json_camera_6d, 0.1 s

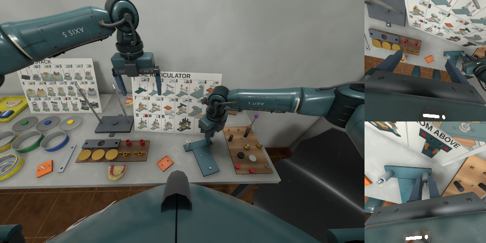R 121 63 592, 0 68 73, 82 -42 39, 17. L -140 -104 460, 0 69 73, 100 -2 2, 110. Base. Head -2 47. Camera 533, 0 -69 -73
{"right": {"position": [0.121, 0.063, 0.592], "rotation": [-0.574, -0.599, 0.558, 0.819, -0.417, 0.394], "gripper": 0.017}, "left": {"position": [-0.140, -0.104, 0.460], "rotation": [-0.032, -0.727, 0.686, 0.999, -0.023, 0.022], "gripper": 0.110}, "base": [0.000, 0.000, 0.000], "head": [-0.030, 0.815]}

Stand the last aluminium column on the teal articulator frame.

{"right": {"position": [0.121, 0.063, 0.592], "rotation": [-0.574, -0.600, 0.558, 0.819, -0.417, 0.395], "gripper": 0.027}, "left": {"position": [-0.140, -0.104, 0.460], "rotation": [-0.032, -0.727, 0.686, 0.999, -0.023, 0.022], "gripper": 0.110}, "base": [0.000, 0.000, 0.000], "head": [-0.030, 0.815]}
